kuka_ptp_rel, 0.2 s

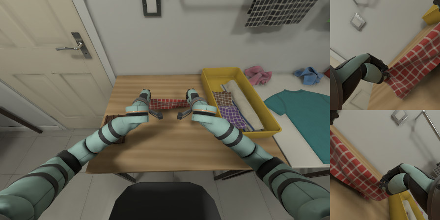R joints 33 29 -36 117 17 -89 79, 540 -118 99, 45 1 -89, 89 2 45, 0, tips 14 37 102, 18 48 105, 4 47 104. L joints 38 25 -42 114 16 -95 86, 540 83 97, 45 1 -89, -89 -1 -45, 0, tips 12 -41 101, 19 -47 104, 4 -48 104. Torso joints 235. Base. Head 0 46. Camera 142 0 551, 59 0 -81, 0 -100 0

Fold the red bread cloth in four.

R: PTP_REL {A1 -0.37, A2 0.09, A3 -0.06, A4 0.39, A5 -0.17, A6 -0.06, A7 0.08}
L: PTP_REL {A1 0.00, A2 0.35, A3 -0.57, A4 0.41, A5 0.09, A6 -0.43, A7 0.76}
